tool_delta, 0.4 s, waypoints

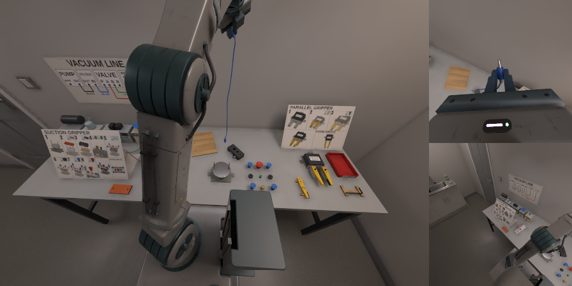R 66 127 673, 11 69 71, 81 -48 33, 14. Base. Head -87 48. Camera 789, 0 75 66, 100 0 0

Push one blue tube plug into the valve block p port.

R500500499498501503486 E500500
